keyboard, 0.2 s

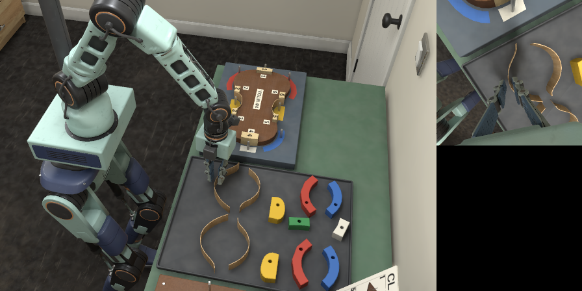R -7 1099 856, 0 100 -1, 93 0 -38, 19. Base. Camera 1150, 0 75 66, 100 0 0

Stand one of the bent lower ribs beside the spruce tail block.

> f4
